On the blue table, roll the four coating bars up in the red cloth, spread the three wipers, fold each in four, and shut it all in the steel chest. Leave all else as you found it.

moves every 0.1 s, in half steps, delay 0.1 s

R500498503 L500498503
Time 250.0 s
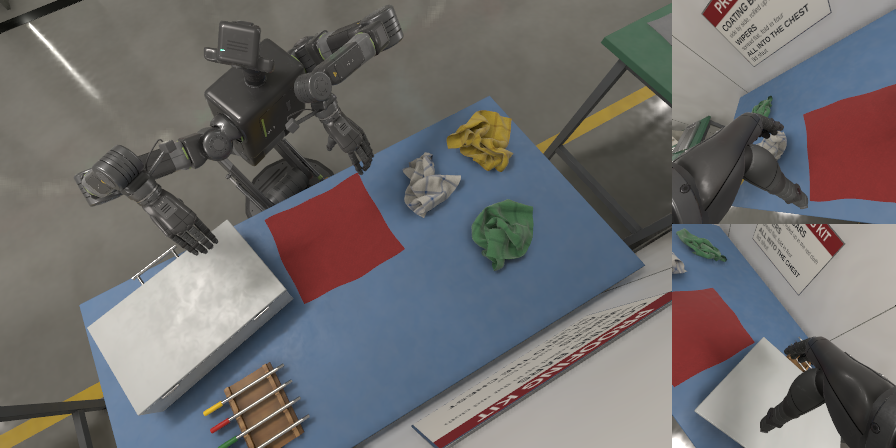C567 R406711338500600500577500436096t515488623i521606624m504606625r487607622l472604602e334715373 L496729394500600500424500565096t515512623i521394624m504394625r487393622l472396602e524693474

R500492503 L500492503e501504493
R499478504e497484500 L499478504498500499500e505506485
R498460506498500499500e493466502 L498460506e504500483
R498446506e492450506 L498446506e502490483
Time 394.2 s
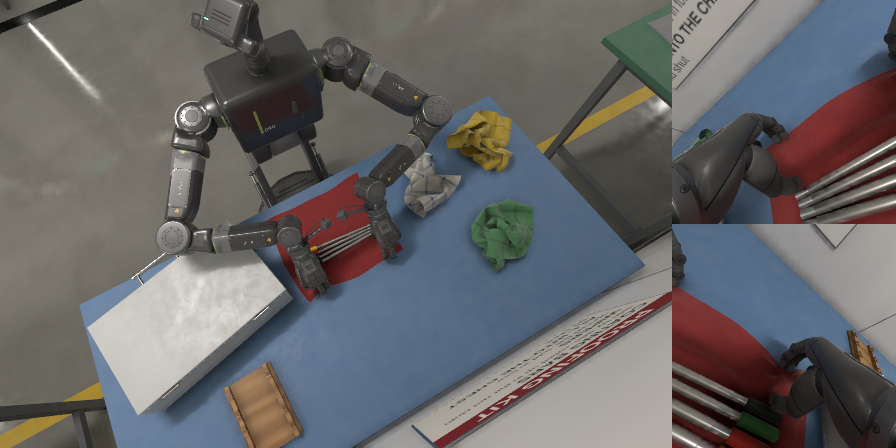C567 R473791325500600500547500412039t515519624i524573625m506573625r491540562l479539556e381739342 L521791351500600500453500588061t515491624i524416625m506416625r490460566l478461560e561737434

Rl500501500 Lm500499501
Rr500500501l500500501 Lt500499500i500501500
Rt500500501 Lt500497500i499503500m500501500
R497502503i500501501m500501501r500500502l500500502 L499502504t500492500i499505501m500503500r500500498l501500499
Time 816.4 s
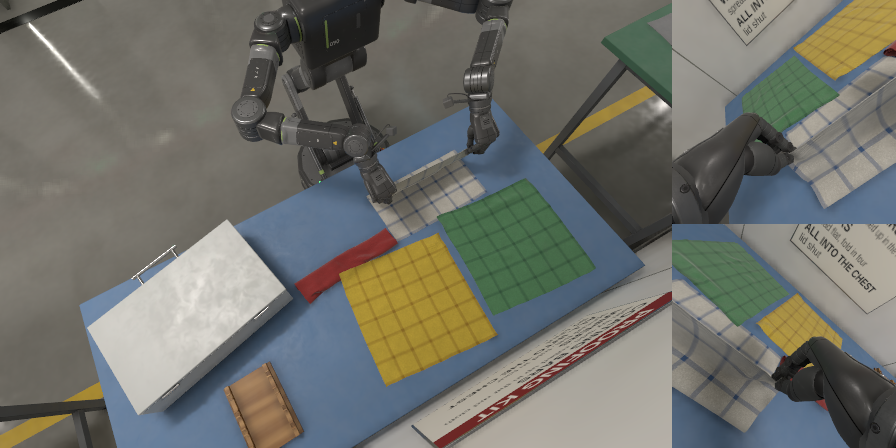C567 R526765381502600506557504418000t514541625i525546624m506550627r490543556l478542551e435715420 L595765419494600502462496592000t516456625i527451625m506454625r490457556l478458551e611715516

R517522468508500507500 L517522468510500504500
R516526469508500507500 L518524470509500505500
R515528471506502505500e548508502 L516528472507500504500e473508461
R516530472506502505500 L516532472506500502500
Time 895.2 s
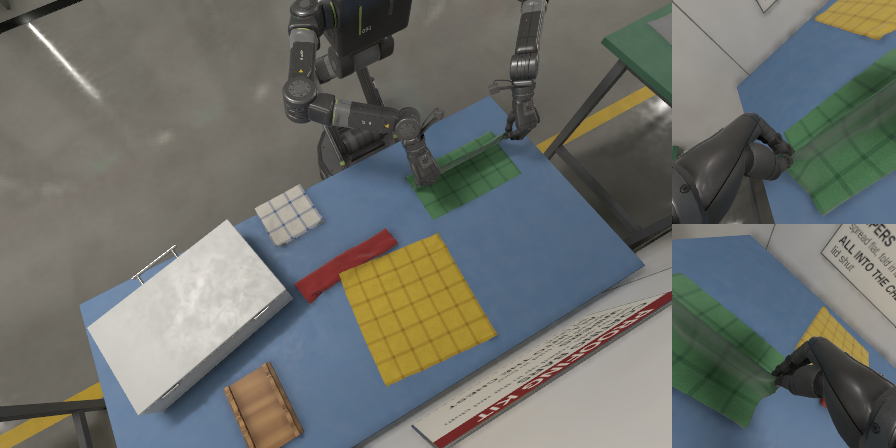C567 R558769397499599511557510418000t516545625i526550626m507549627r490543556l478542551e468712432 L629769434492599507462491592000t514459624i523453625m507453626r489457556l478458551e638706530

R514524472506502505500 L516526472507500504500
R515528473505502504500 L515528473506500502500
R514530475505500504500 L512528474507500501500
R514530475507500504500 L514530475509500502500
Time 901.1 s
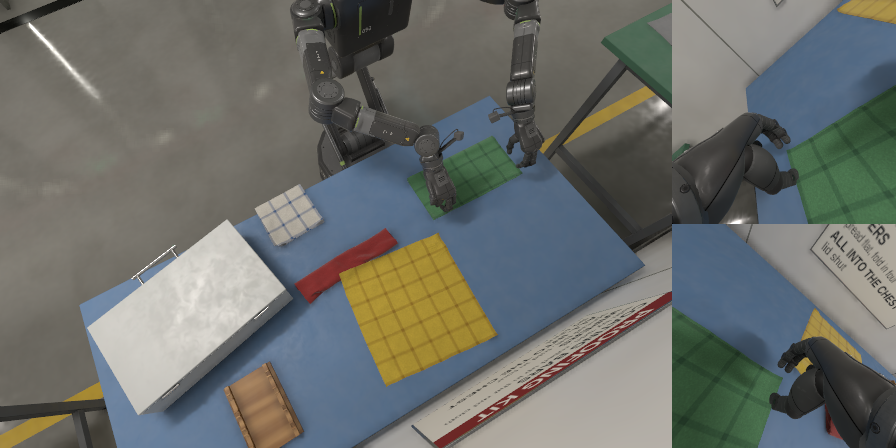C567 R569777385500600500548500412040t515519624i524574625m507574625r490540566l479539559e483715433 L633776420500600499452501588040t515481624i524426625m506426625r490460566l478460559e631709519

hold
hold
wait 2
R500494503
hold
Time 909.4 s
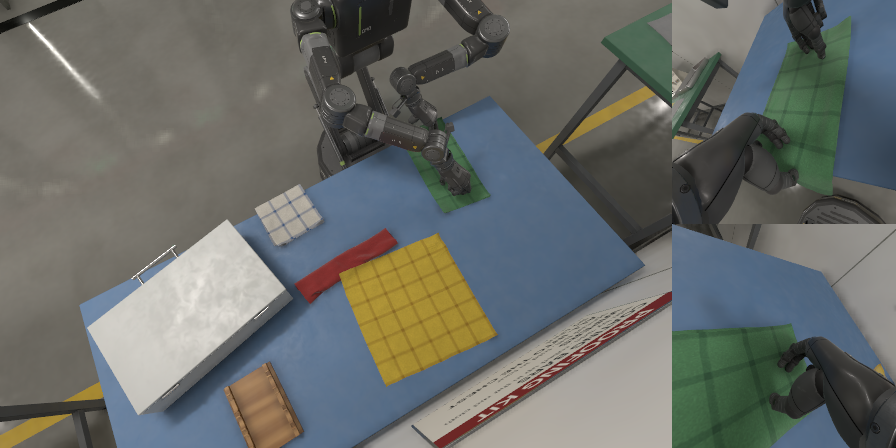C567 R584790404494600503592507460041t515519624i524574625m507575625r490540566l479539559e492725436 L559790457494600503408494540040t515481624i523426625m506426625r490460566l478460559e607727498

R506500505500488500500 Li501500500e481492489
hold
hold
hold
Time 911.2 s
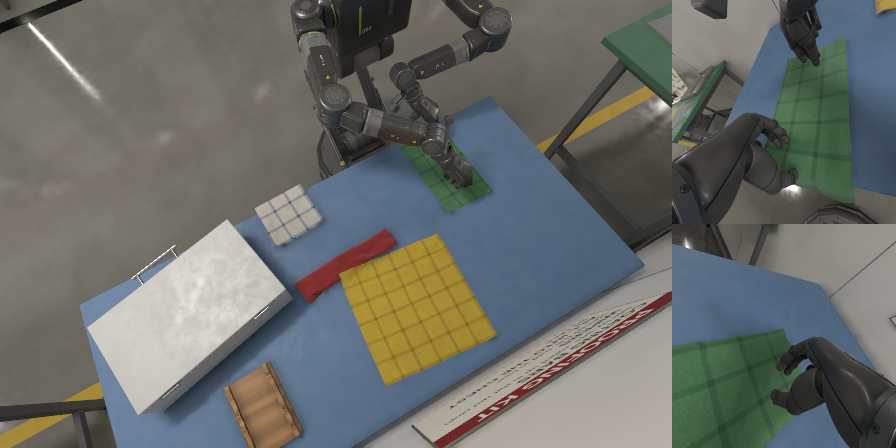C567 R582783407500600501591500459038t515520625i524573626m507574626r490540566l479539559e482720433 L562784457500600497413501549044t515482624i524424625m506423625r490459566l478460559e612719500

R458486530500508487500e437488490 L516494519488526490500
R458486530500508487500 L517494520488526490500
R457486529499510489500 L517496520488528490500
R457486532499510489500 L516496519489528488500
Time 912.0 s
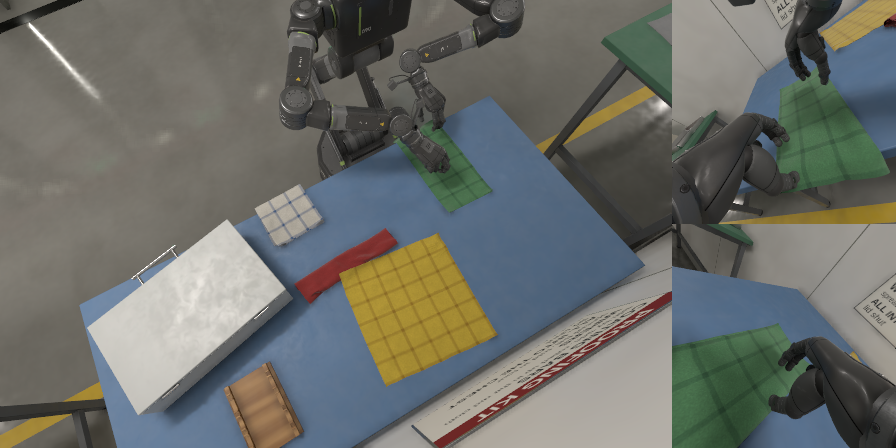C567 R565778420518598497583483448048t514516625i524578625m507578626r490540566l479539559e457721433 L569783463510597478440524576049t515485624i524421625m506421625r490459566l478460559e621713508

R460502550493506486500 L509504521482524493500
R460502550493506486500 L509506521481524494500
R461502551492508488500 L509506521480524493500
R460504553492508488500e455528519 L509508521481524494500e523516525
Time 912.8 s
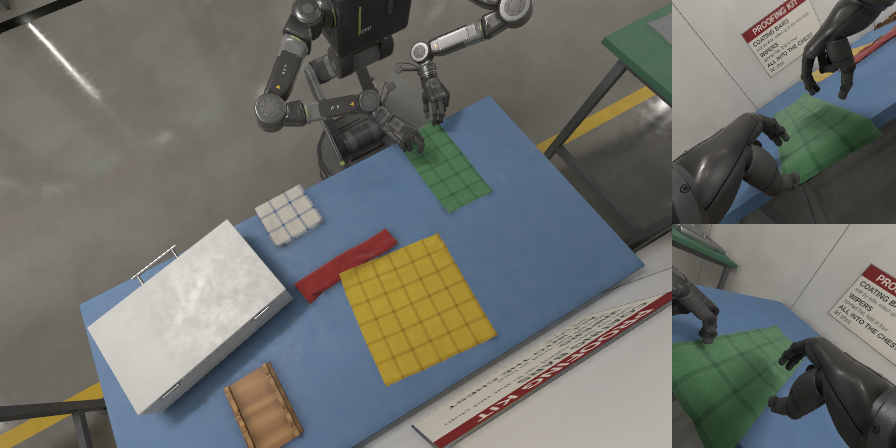C567 R549780439536592485572462442049t514515625i524579625m507579626r490540566l479539559e437735441 L572786469506586450471550582049t515485624i524421625m506421625r490459566l478460559e631720519

R477518551487506484500 L500514513481514494500i500497500e520552538
R481524550485508484500t500498500 L496518510483510496500e512556535
R485526548483508483500 L496520507483508496500e510556535
R488528545483506483500 L496520507481510497500e508552536
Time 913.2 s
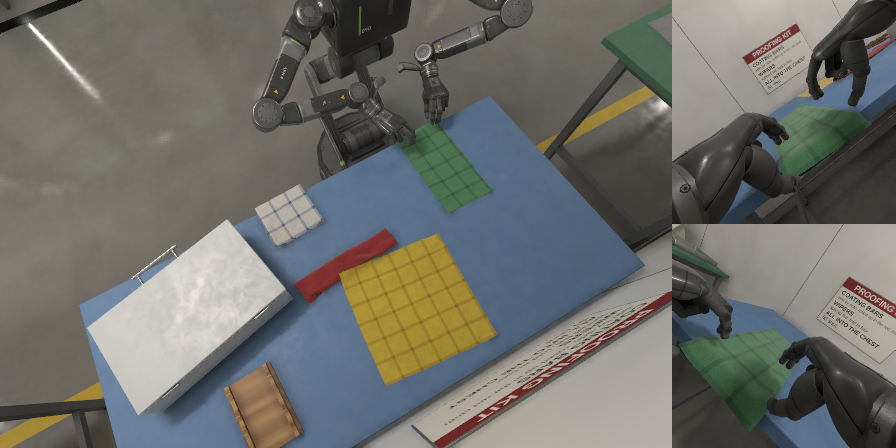C567 R545784449545585474564449443055t515511625i524582625m507582626r490540566l479539559e434746446 L572789471504579439481560577056t515489624i524418625m506418625r490459566l478460559e634731527

R489530541486504483500t500498500i500502500m500502500 L498520506481510497500t500501500i500498500m500498500e508548536
R491530529486504485500m500503500 L499518504487506497500t500502500e504540530
R494532519488502487500i500502500 L500516500491502498500e500532521
R498534509488500487500 L501514498494500500500e500524516
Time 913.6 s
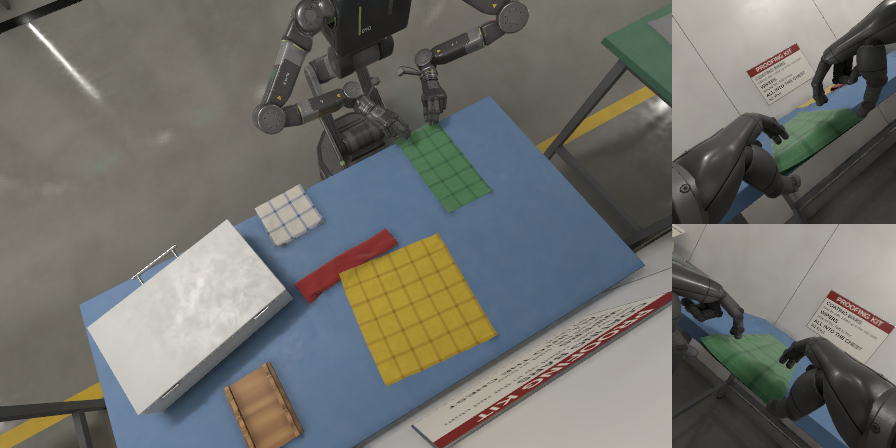C567 R543790455553577464556436447059t515510625i524584625m507584626r490540566l479539559e433755452 L571793472503572431487569571059t515490624i524416625m506416625r490459566l478460559e635739533

R497536503488500487500 L503514497494500500500e498522514
R499524502 L503508497e499514510
hold
hold
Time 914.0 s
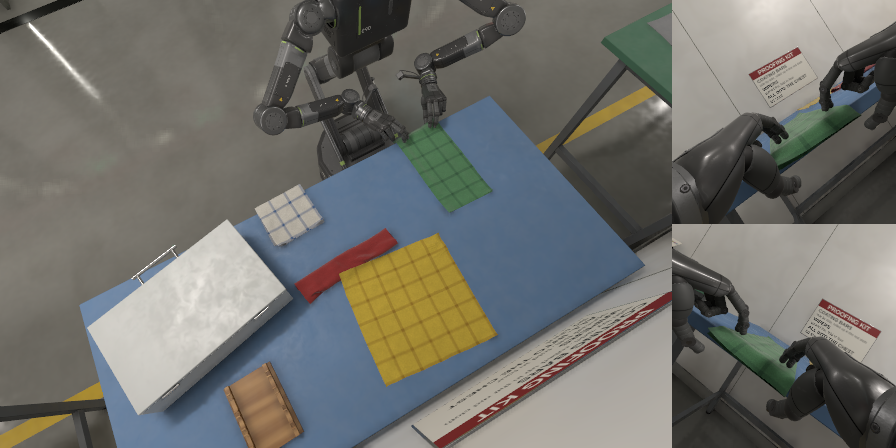C567 R543795456558570459551429451060t515510625i524584625m507585626r490540566l479539559e432759455 L571795471503570429487571569059t515491624i524416625m506416625r490459566l478460559e635742535

hold
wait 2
R501498498 L501500498
R503500497
L501500498
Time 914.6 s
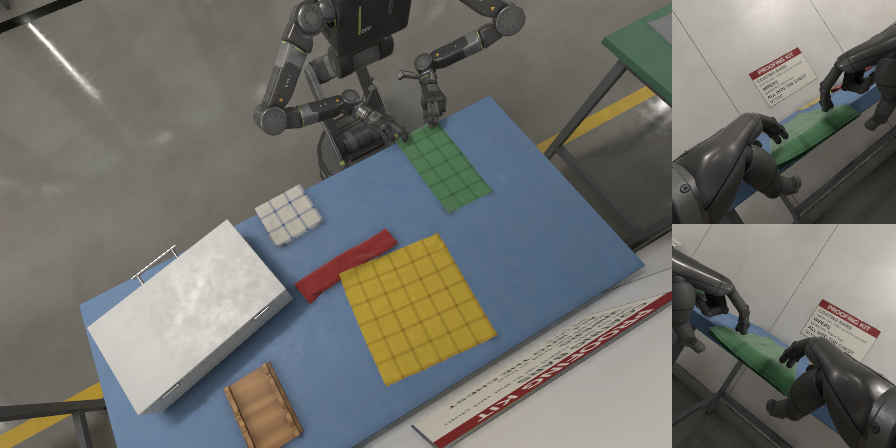C567 R543795456558570459551429451060t515510625i524584625m507585626r490540566l479539559e433759455 L571795471503570429487571569059t515491624i524416625m506416625r490459566l478460559e635742535

hold
hold
hold
R507498492t500498500i500502500m500502500 L505498491t500502500i500498500m500498500
R512498484 L509498481e503500508
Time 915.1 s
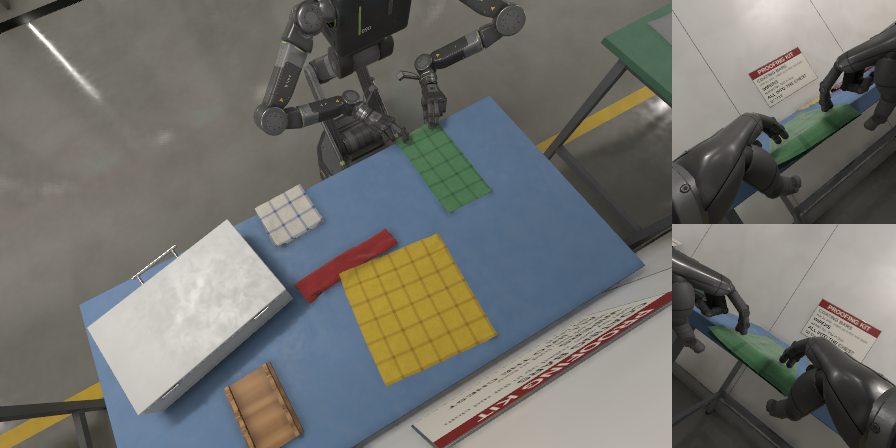C567 R543796456558570459551429451060t515510625i524584625m507585626r490540566l479539559e433759454 L572795471503570429487571569060t515491624i524416625m506416625r490459566l478460559e635742535

R515498479 L511498475i500498500m500498500e505502512
R515498479 L511498478e505504512
R515498479 L511498478e504502511
R513496482t500502500i500498500m500497500 L510498479t500497500i500503500m500503500e504504511
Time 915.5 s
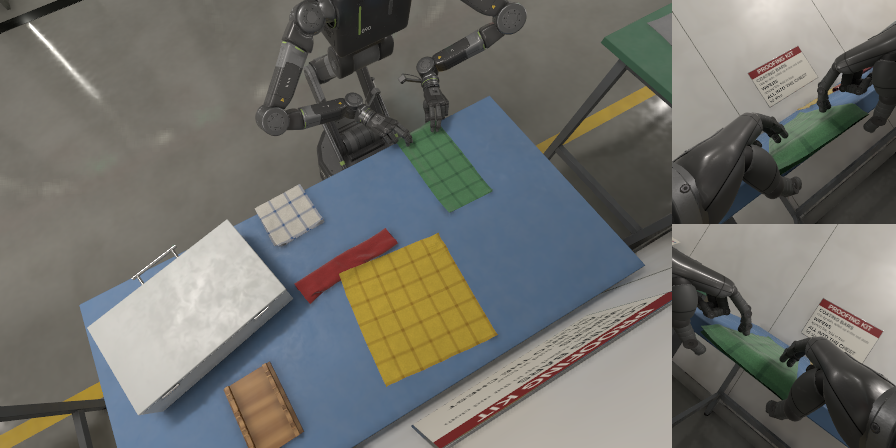C567 R546796451558570459551429451063t515508625i524586625m507586626r490540566l479539559e435758453 L574795466503570429487571569063t515492624i524414625m507414625r490459566l478460559e636742537

Rt500503500m500498500 L505496491t501495500i500502500m500502500e502506513
R500496503t500513499i499494500m499494499r500501498l500501498 L500496503t501488500i500505500m500505499r500500498l501500499e503510515
R495492509t500501500i500499500m500499500r500501500l500501500 L498492509t501481499i499508500m500508499r500500497l501500497e501510517
R494492510t500509499i500495500m500494499r500500499l500500499 L495492509t501481498i499508500m500508499r500500497e503510515
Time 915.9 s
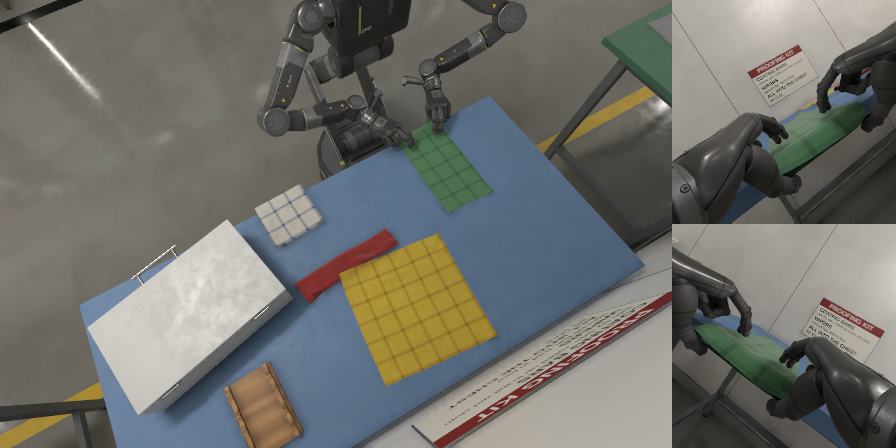C567 R547795450558571460551430451054t515513624i523582625m506582625r490540565l479539558e435758453 L575795465503570429487571569055t515488624i524418625m507418625r490459565l479460559e637744540

R495492509t501513499i500493500m500492499r500500497l500500498 L495490509t501474495i499511499m499511498r500500497l500500498e502506513
R495496509t501513498i500492499r500500497 L496490507t500480496i500509499r500500497l500500498
R493494508t501512498i500492499m500492499r500500497l501501498 L498490506t498506501i501498501m500498502r500500502l500500502
R493494508t499495501i500498500m500500501r500500503l501500503 L498488509t498505501i501499501m501498503r500500504l500501504
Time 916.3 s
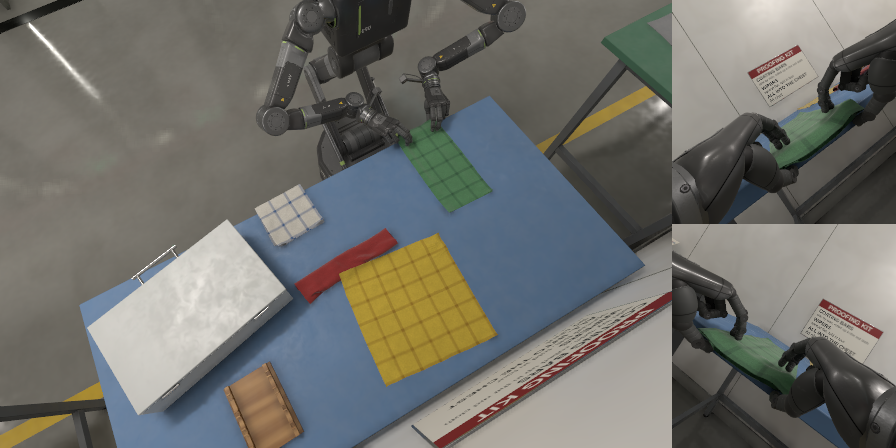C567 R546794452558570459551429451035t516524623i523574625m506574624r490540562l478539557e434758453 L573794467503570429487571569031t517476624i523430625m506429623r490460561l479460555e637745542

R493494508i500497500m500497501r500500504 L499492510t499505501i501502501m501502502r500500504
R495496506i500497500m500497501 L498496509i500505500m500505500
R496494505t500510498m500497499r499500500l500500499 L499496507t501488498i499505499m500505498r500500499l500500499
R496494505t500503500i500500501m500499500r500500501l500499500 L499496507t500496500i500501500m500501500r500500501l501500500
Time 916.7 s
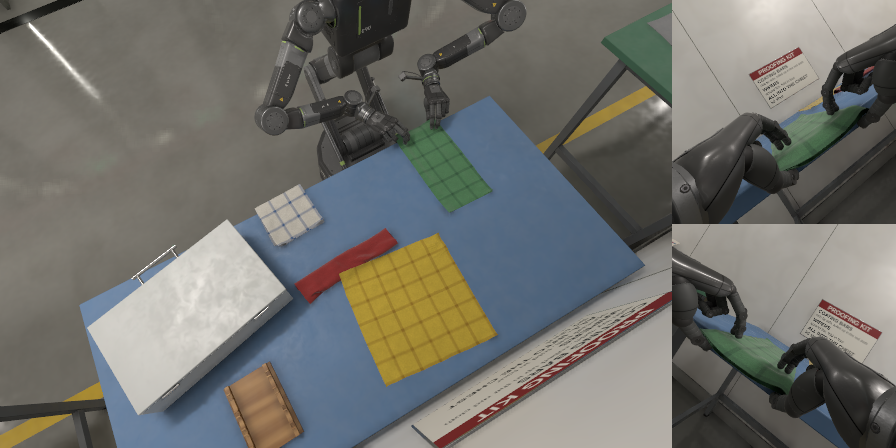C567 R545793453558570459551429451036t515519624i523570625m506570625r490540566l479539560e433758453 L573793468503570429487571569035t515480625i524431626m506430625r490460566l479461559e637745543

R496494505t500504500i500500501m500498500r500500501 L499494507t500495499i500504499m500502499r500500501
R496496505t501509498i500495499m500494499r500500498l500500498 L498494506t500491498i500508499m500506499r500500498l500499498
R496494505t500503500i500495499m500497500r500500499l500501500 L499494504t500497500i500504500m500504500r500500499l500499500
Rt500502501i500495500m500496501 L499496504i500502501m500503501r500500501l500500501
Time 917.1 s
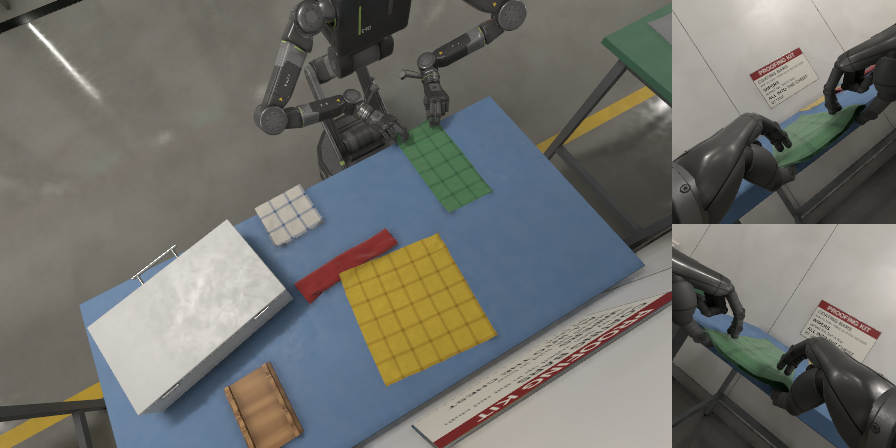C567 R544792454558570459551429451022t516529623i523567625m506566624r490540565l479539558e432757454 L573792469503570429487571569019t516470623i523437625m506435624r490460565l479461558e638745544

R499494502t499500501m500497501r500500501 L500496503t499501501m500502501
R499494502t500502500i500497500r500500501 L500496503t500498501i500501500r500500501
R499494502t500505499m500497499 L500494503t500497500i500503499
R499494502t501515496i499493498m500493497r500500498l501500498 L500494503t501490497i499508498m500505498r500500497l500500498
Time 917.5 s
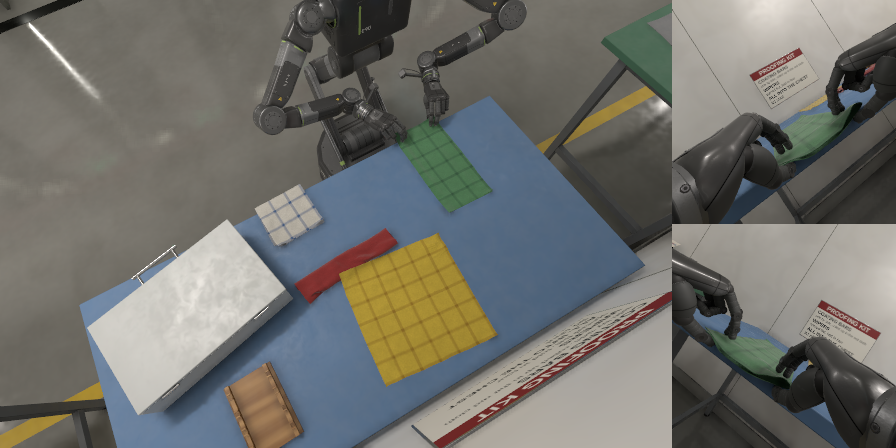C567 R543791454558570459551429451018t515530624i523563625m506563625r490540566l478540559e432757454 L573791470503570429487571569017t515470624i524438626m506437625r490460566l479461560e638745544

Rt502524491i498488496m499489495r500500497 Lt500497500i500505500m500505500r500500499l501500500
R499496502t502523491i498488496m499489495r500500497l501500497 L502496501t499499501l500500501
Rr500500497 L500496503t499501502i501502501m500503501r500500501l500500501
R499496502i499492497m500492497r500500497l500500498 L500496503t500497500i500504500m500504500r500500501
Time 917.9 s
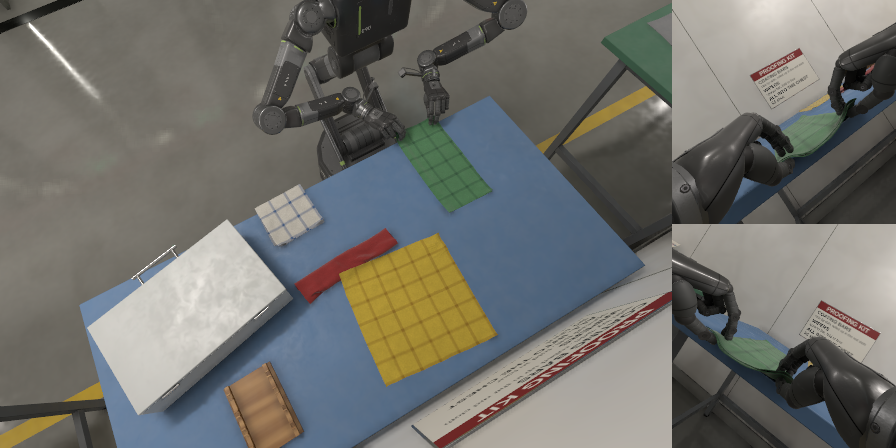C567 R543790455558570459551429451000t516543621i522557623m505555622r490540563l479540557e432757454 L573790470503570429487571569008t515466624i524443625m506442625r490460565l479461560e638744544

Rt502516493i499490497m500492497r500500497l500500498 Lt500495500i500505500m500505500
R497496500r500500497l500500498 L502496501t500495500i500506500m500505500
Rt501517493i499489497m500492497r500501497l500501498 Lt500496500i500505499m500505500
Rt501518492i499489496m500491496l500501498 L500496503t500494500i499506499m500506500
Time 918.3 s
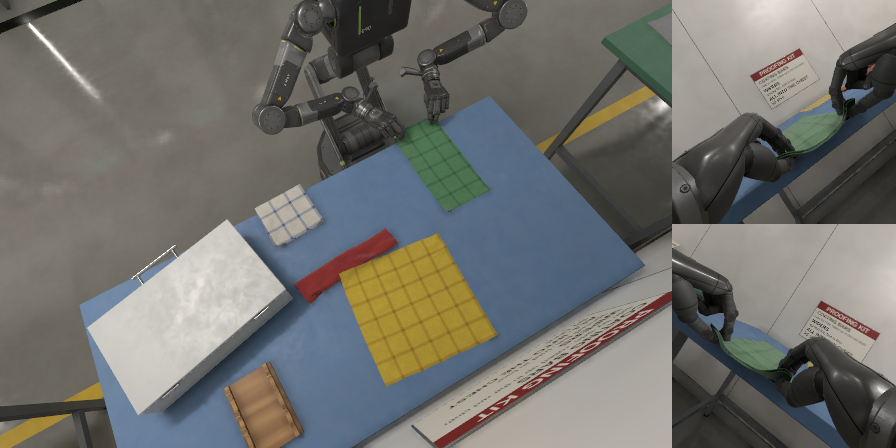C567 R543790455558570459551429451000t517543621i523557624m506554623r490540559l479540554e431757454 L573790471503570429487571569001t515463625i524448626m507446626r490460566l479461560e638744545

Ri498488496r500501498l500501498 Lt500496499i499504499
R500498500t501519491m499490495l500501498 L500498500t501484495i498508498m499508496r500500499l500500499
Rr500501499 Lt502472489i496513495m498513492r500500497l501500497
Ri498488495m499490496 Lt503465484i494516493m498516490
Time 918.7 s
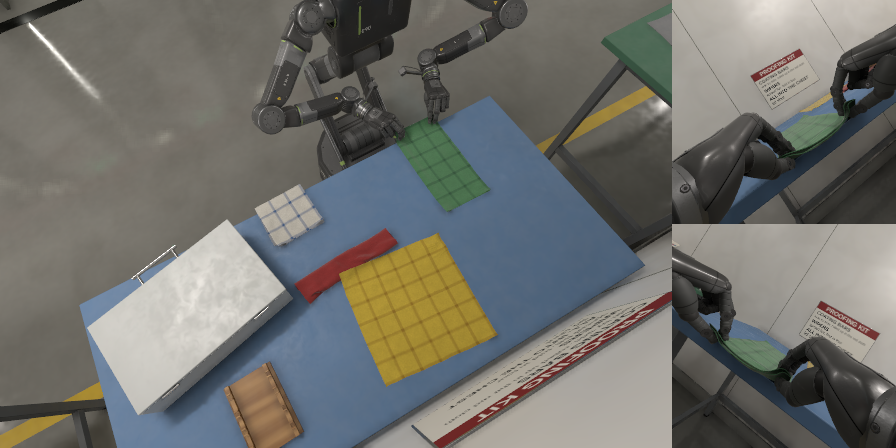C567 R543790455558570459551429451000t517543622i523556625m506554623r490541557l478541551e431756454 L573790471503570429487571569000t515464626i525450626m507449627r490460565l479461559e638744545

Rt501520491r499501499 Lr500500497l501500497
Ri499487495r499501499 Lr500500497l501500497
Rm499490495 Lr500500497
Rt501521490i498487495r500501500 Lr500500497l500500498
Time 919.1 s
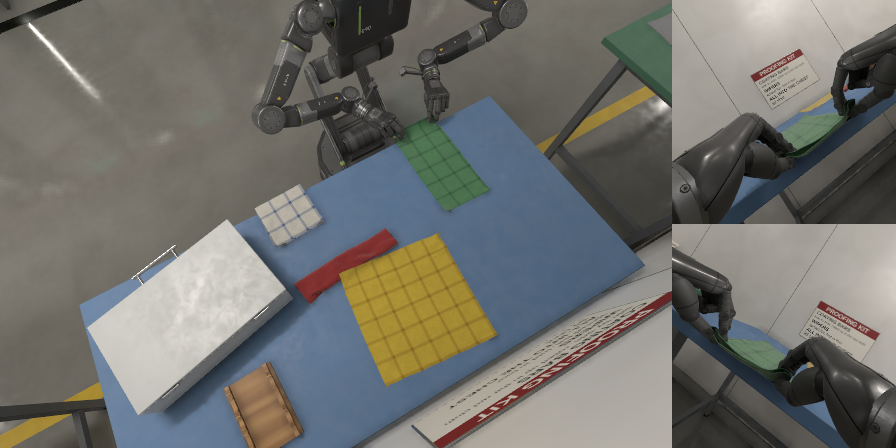C567 R543790455558570459551429451000t517543622i524556625m506553624r490542556l478542551e431756454 L573790471503570429487571569000t516462625i526453625m505452625r490460561l480461555e638744545

Rm499489495 Lr500500497l500500498
Ll500499498
R502488494502498501500i497487495 L504488495504500501500r500499498
R506474487506498505500t501522490 L510474488509502502500l500499499e511468496
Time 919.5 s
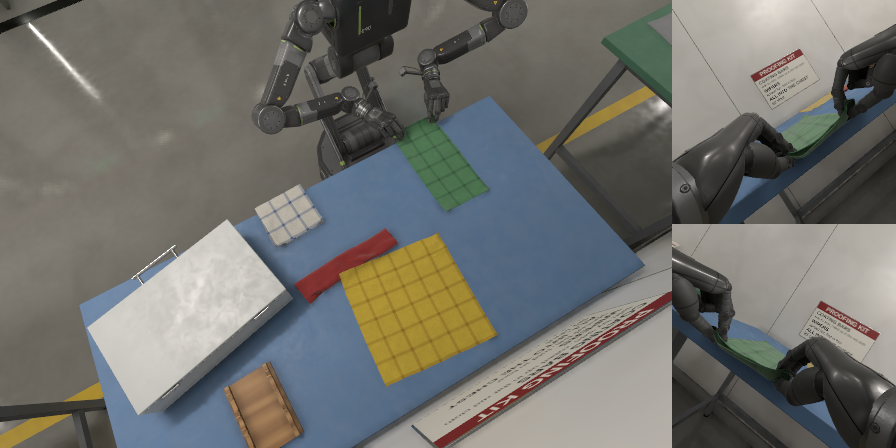C567 R543790455558570460551430451000t517543622i524555625m505551624r490543556l478542551e431756453 L573790471503570429487571569000t516461625i526453625m505452625r491460558l479460553e639744545

R510462479509498508500 L513464482510502504500l500499499e515454495
R511460478509498508500 L513462479512502505500r499499499
R512460476509500508500i497486494m500490494 L514460478512500505500l500499499
R512460476513500509500e512462474 L515460476515500505500r499499499
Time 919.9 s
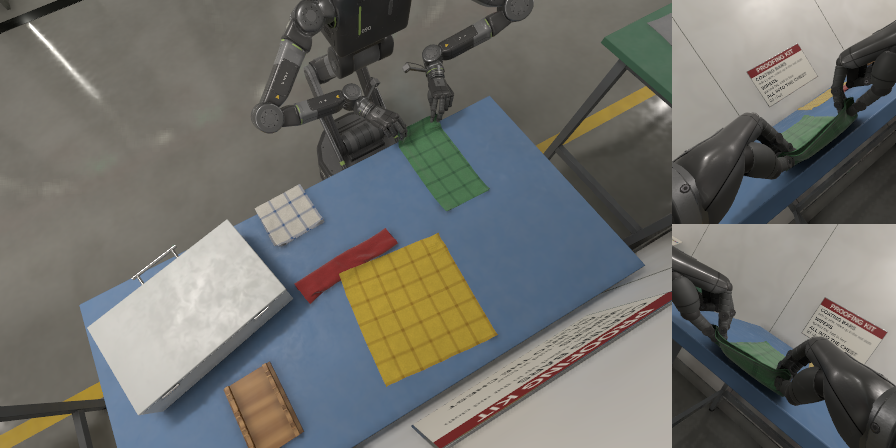C567 R544783451555575465555435448000t517543623i524555625m505551624r490543556l478542551e432750449 L575783467500575434486565575000t516461625i526453625m505452625r490459557l479459552e641735544

R512460476513500509500t501522489e514456472 L515460476516500506500r500498499
R514458475512500510500 L514458475516500506500
R514460475512500510500 L515460473516500506500
R514462475515500510500 L516462472515500505500
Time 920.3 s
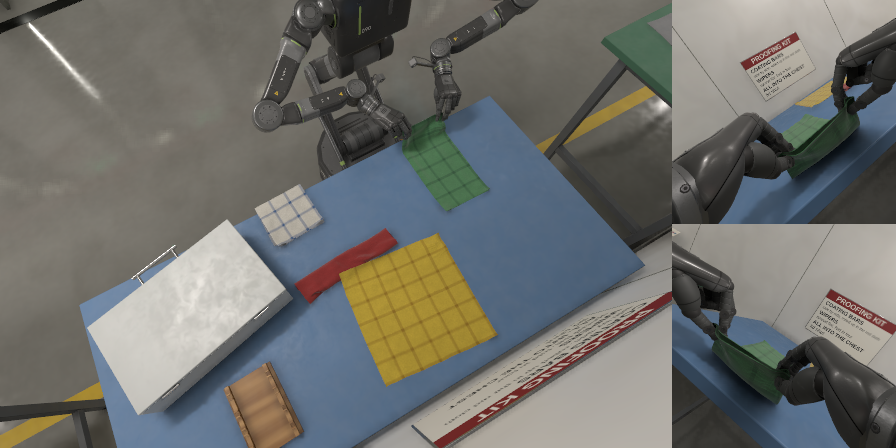C567 R547775446550582472559444442000t517543623i524555625m505551624r490543556l478542551e435741444 L578775462497582443483556581000t516461625i526453625m505452625r490457556l478458551e643724543

R515466473515500510500 L516466472515500505500e505448497
R515470473513500509500 L516470472516500506500e501446493
R515472471513500509500 L518472470516500509500t503468485e500448494
R515476471515500510500 L516474469516500509500
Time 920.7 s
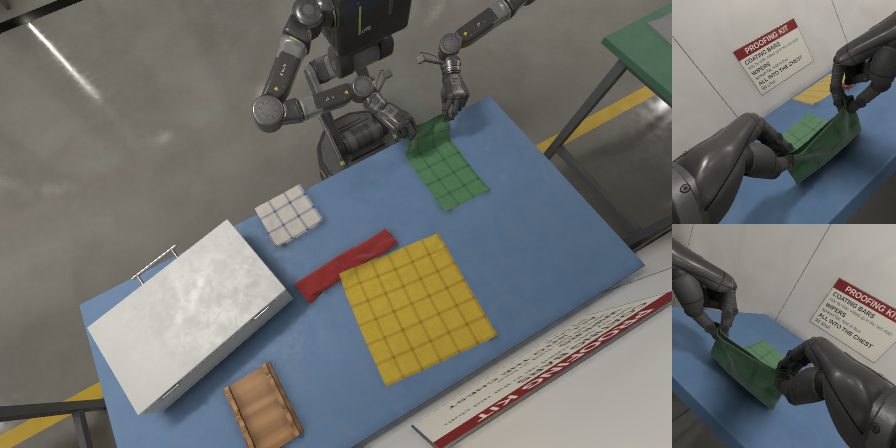C567 R550769440544588480563454437000t517543622i524555625m505551624r490543556l478542551e438734440 L581769456494588453481546587000t516461625i526453625m505452625r490457556l478458551e643714542

R516476469515500510500 L516476469516500506500
R518476470513500509500 L518476470516500506500
R518478470513500509500 L519478469515502507500
R516480469515500510500 L520480467515502507500
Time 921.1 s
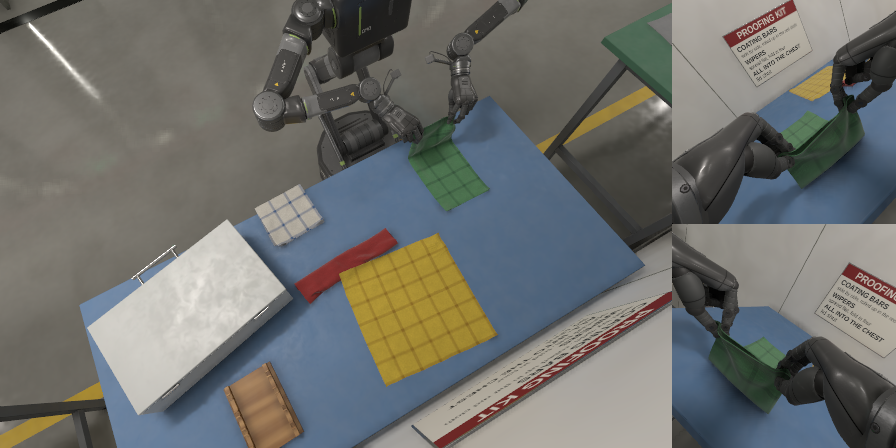C567 R553765434538592490566465433000t517543622i524555625m505551624r490543556l478542551e442727437 L585765450489592463480534592000t516461625i526453625m505452625r490457556l478458551e642705541

R519482466515500510500e523464488 L520484464516500506500m500513492e486454480
R520486462515502510500 L521486460518498507500
R522492459515502510500 L522490459518496507500
R524496457516502512500 L524494457518496507500
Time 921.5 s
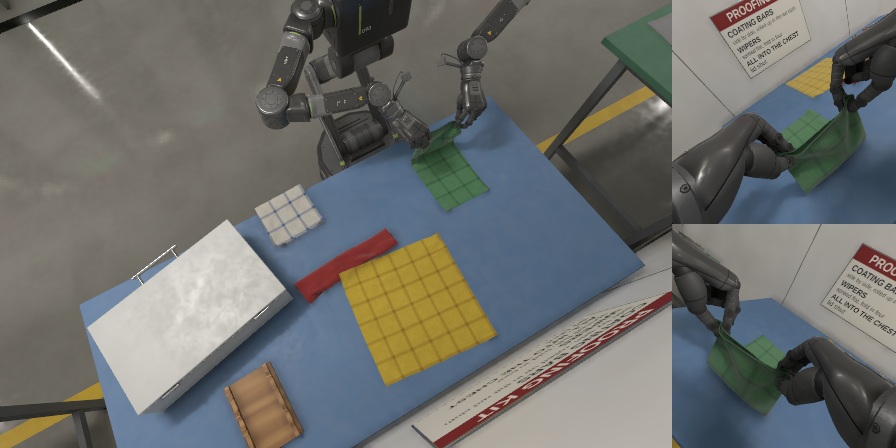C567 R557762427531595500568478430000t517543622i524555625m505551624r490543556l478542551e447721435 L589762442484595474478522595000t516461625i526453625m505452625r490457556l478458551e639697536

R524496457516502512500 L524496457518498507500
R521498460515504510500 L524498457518498507500
R521502463513504509500 L521502460515496507500e475480465
R519506466510502506500 L520508464513496506500
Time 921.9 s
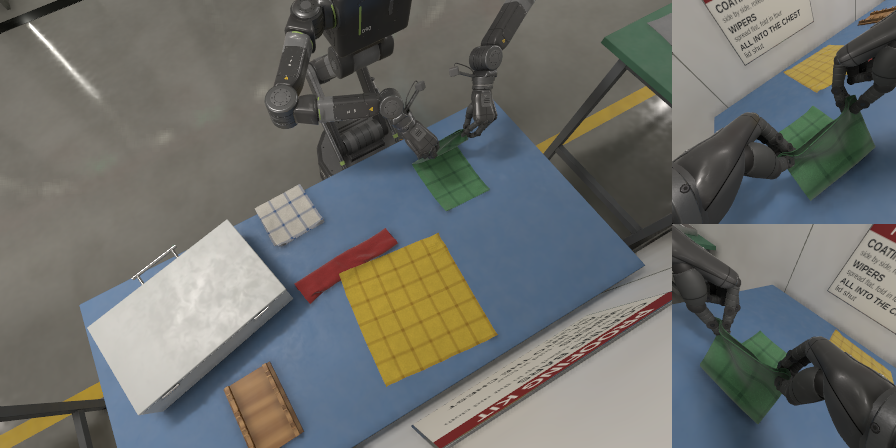C567 R562763418523597511568492427000t517543622i524555625m505551623r490543556l478542551e455719433 L594762433479597486475508597000t516461625i527452625m505451625r490457556l478458551e634692529

R517512468509502505500 L520512467510498506500
R516516469509504505500 L519514469509498505500
R518516470509504505500 L516516469509498505500
R516516469509502505500e534500498 L518516470509496505500
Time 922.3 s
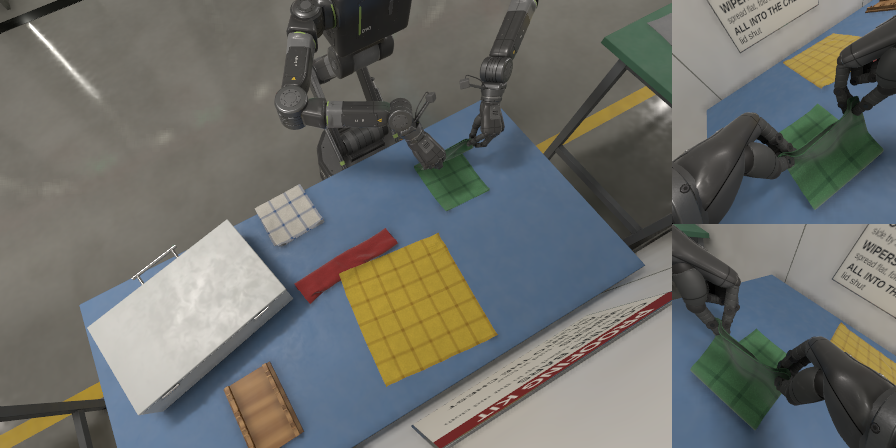C567 R566766412519596518566500425000t517543622i524555625m505551623r490543556l478542551e462720432 L598765426475597493473500596000t516461625i527452625m505451625r490457556l478458551e631695522

R516518469509502505500e537498497 L518518470509496505500
R515518471509502505500e538504499 L519518469509498505500
R516520472509504505500 L518522470509498505500
R514522472509504505500 L516524472509496505500
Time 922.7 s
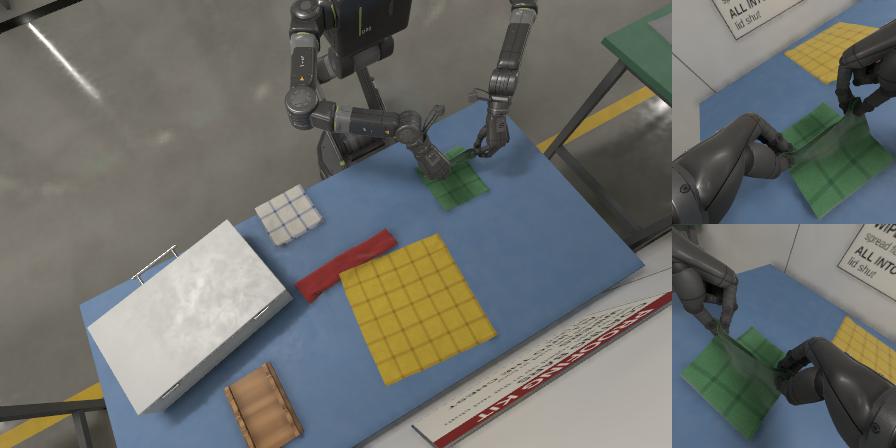C567 R569770405516596524565508425000t517543622i524555625m505551623r490543556l478542551e469720432 L601770420471596500472492596000t516461625i527452625m505451625r490457556l478458551e628701516

R514526475510504504500 L515528473509496505500
R514528475509504502500 L515528473508496507500
R514530475509504502500 L515528473506496505500
R512528476507504504500 L515528473506496505500
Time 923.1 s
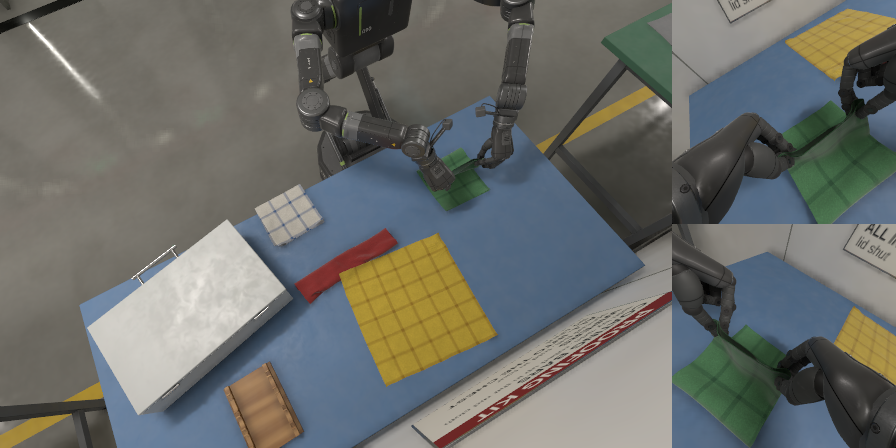C567 R572776400514594530563515424000t517543622i524555625m505551623r490543556l478542551e477724433 L605776414467594505470485594000t516461625i527452625m505451625r490457556l478458551e623709510

R509518484506504502500 L510518482506498502500
L505506494
R499498502 L502498501500498500500
hold
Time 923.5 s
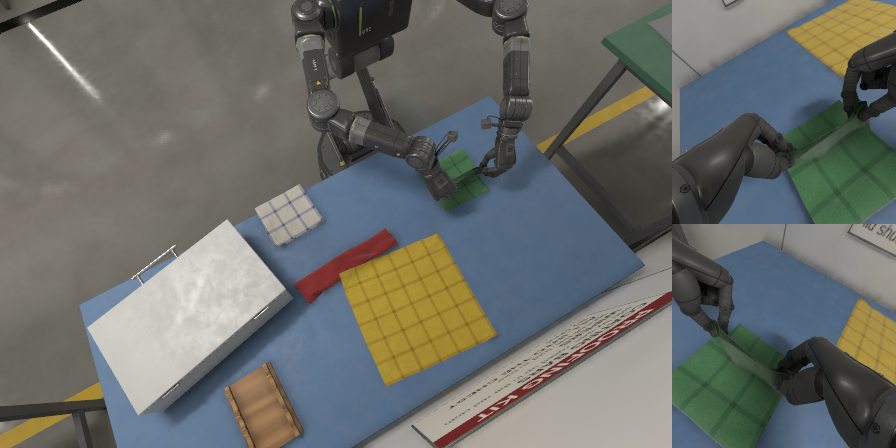C567 R574779397514593534561519423000t517543622i524555625m505551623r490543556l478542551e481725434 L607779410465594508469481593000t516461625i527452625m505451625r490457556l478458551e620713507

R499498502
hold
L499498502
L497496503
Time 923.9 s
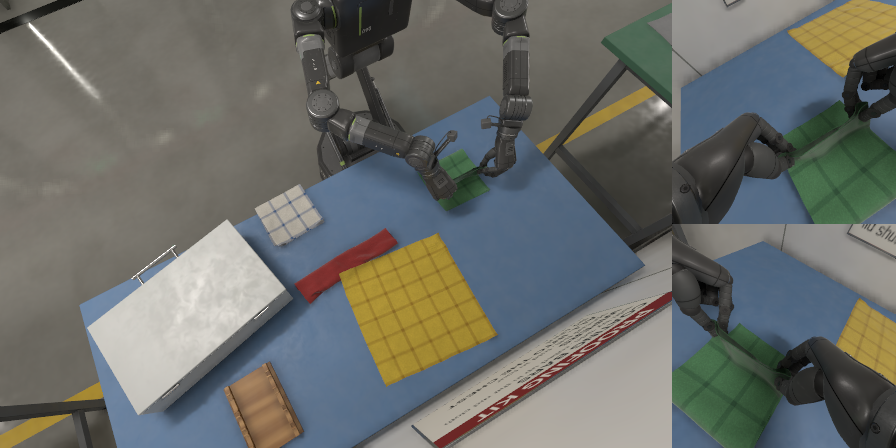C567 R574779397514593534561519423000t517543622i524555625m505551623r490543556l478542551e481725434 L606779410465593507468481593000t516461625i527452625m505451625r490457556l478458551e620713507

hold
hold
hold
R501508493503502503500 L502508494502498501500
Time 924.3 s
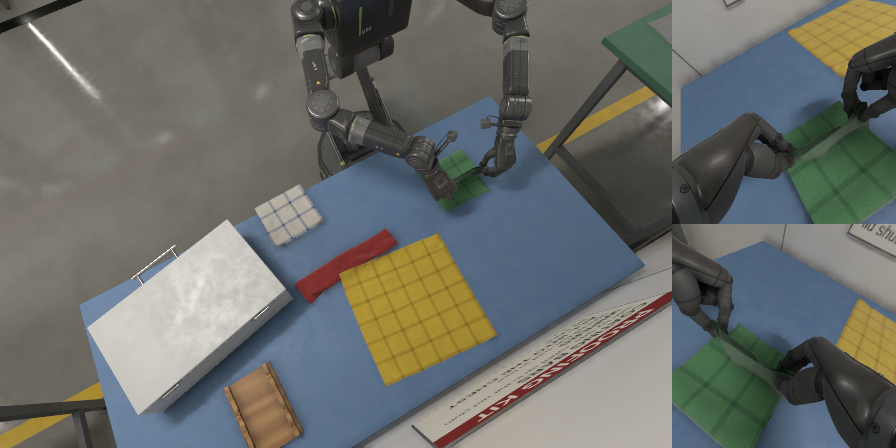C567 R574779397514593533561519423000t517543622i524555625m505551623r490543556l478542551e481725434 L606779410465594507468481593000t516461625i527452625m505451625r490457556l478458551e620713507

R503518484506504502500 L505518485505496504500
R503524481507504504500 L506526481506494505500
R503522481506506502500 L506524481506494505500
R500518487504506501500 L502518489505494504500
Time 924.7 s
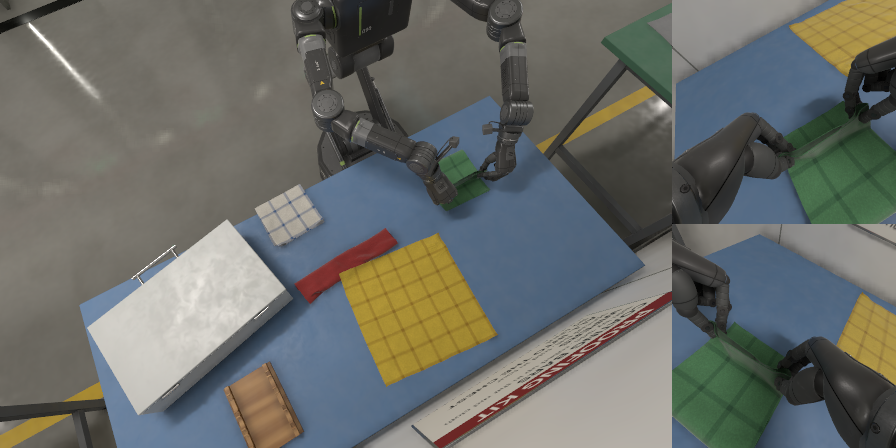C567 R575783393513592537559523422000t517543622i524555625m505551623r490543556l478542551e486727435 L607783407462592509466477591000t516461625i527452625m505451625r490457556l478458551e614718502

R501512493504506501500 L500510494503496503500
R500508494503506500500 L500508497502496501500
R501508496503506500500 L500508497502494501500
R500510494503506500500 L501510496502494501500
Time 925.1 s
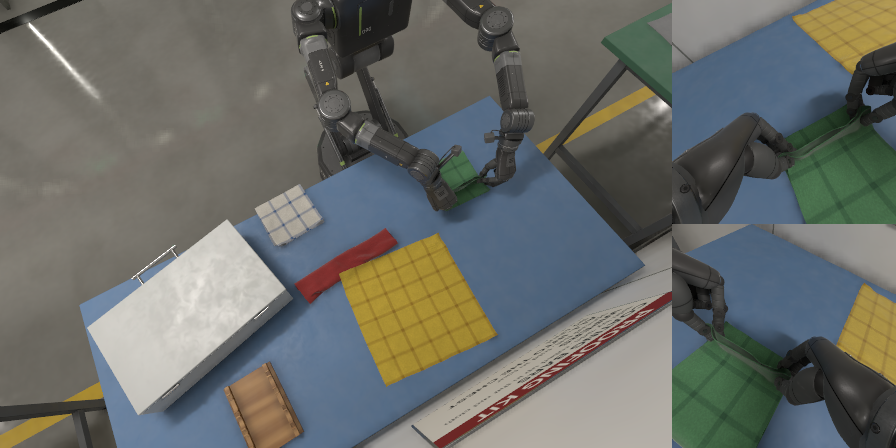C567 R575786391514591539555526421000t517543622i524555625m505551623r490543556l478542551e489729436 L607786405460591510464474590000t516461625i527452625m505451625r490457556l478458551e610721499

R501508496 L501508496502494501500
R500504497502502501500
L499500502
hold
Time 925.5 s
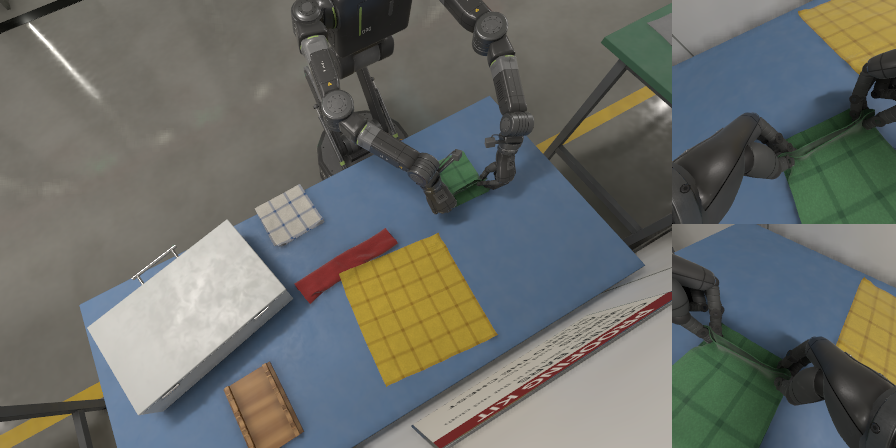C567 R575788390514590541553527420000t517543622i524555625m505551623r490543556l478542551e492729437 L608788404459591510461473588000t516461625i526452625m505451625r490457556l478458551e607723498

L499498504
hold
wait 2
L499496504500500503500
R498496506 L498496506
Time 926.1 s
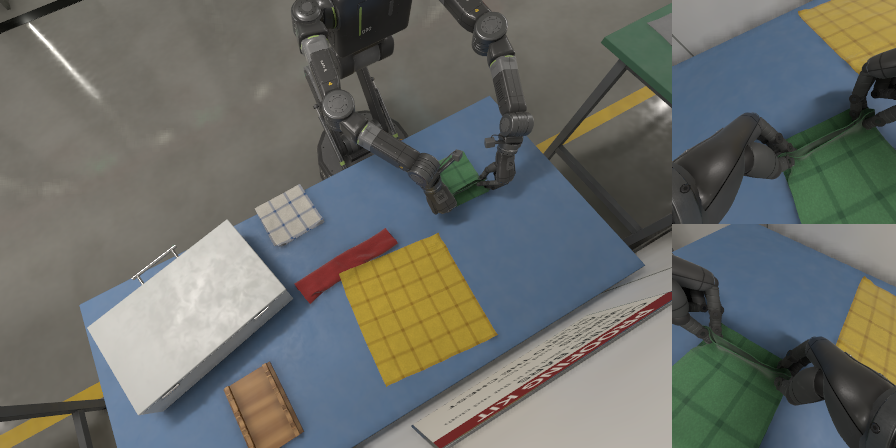C567 R575788390514590540553527420000t517543622i524555625m505551623r490543556l478542551e491729437 L608788404459591510461473588000t516461625i526452625m505451625r490457556l478458551e607723498

L498498506500500500500
hold
hold
hold
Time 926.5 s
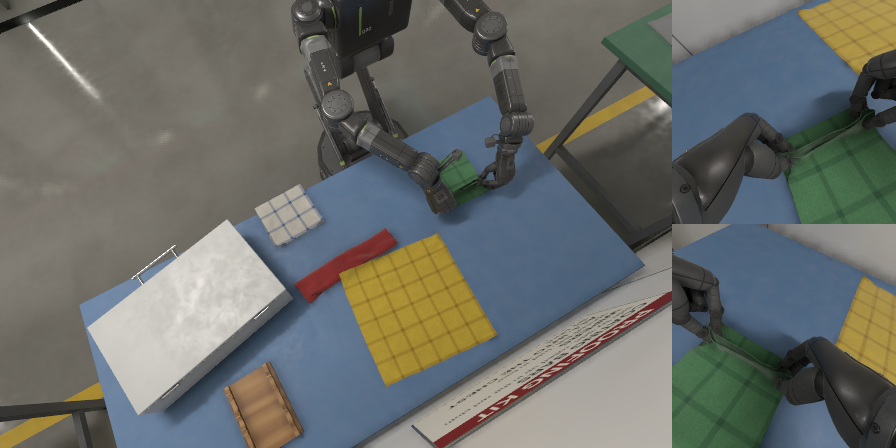C567 R575788390514590540553527420000t517543622i524555625m505551623r490543556l478542551e491729437 L608788404459591510461473588000t516461625i526452625m505451625r490457556l478458551e608723498

R502496501t501520491i497487495m501492496 L500496503t503470487i493512495m499512493
R501496498498500499500t499510496i498493497m501498498r500499502l501499502 L500494500497500500500t501482493i496505498m500503496r500502502l500500502
R501494498497500497500t498495501i499502500m501507501r500499504l501498506 L500494500496500499500t500499498i498492501m500492499r500502507l500501503
R500494500497500497500t497488502i500506500m500511502r500498505 L502496501t499508499i499487501m500487500r500502506l501502507
R500494500497500497500t497487502i500506500m500511502 L502494501497500497500t500509500i498485500m500488501l500501504
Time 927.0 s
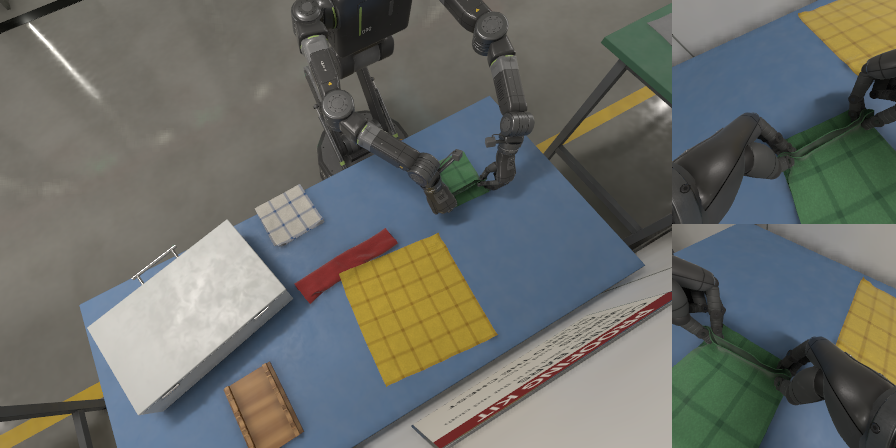C567 R576787390515591539554526420000t517541623i523557625m506555624r490542559l479540555e491729437 L608787404459591508461474589000t515461624i525449626m506446624r490459560l478459554e608723498

R501496498496500499500t499493501i501503500m500504501r500500502l500500502 L501494498t500502501i499495499m500498501r500500502
R503496497496500499500t500493500i500505500m500505500r500500502l500500502 L503494497496500499500t500503500i500496499m500498500r500500502l500500502
R505496494495500496500r500500502 L503496497494500498500t500505500i500495500m500495500r500500502
R505496491495500496500i500504500r500500502l500500502 L504496495493500496500r500500502
